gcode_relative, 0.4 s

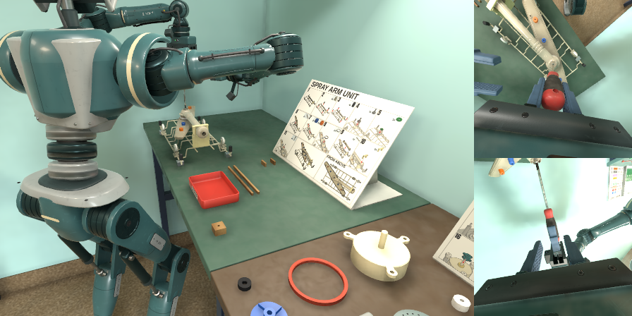R 438 -151 289, 20 98 -5, -98 20 -1, 42. L 461 -51 285, 0 2 -100, 21 98 2, 31. Base. Camera -594 -688 466, 85 33 -42, 36 -93 0

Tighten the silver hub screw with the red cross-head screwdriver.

T2 G91 G1 X0.5 Y-0.6 Z6.5 A0.1 B0.0 C6.1 S0.0
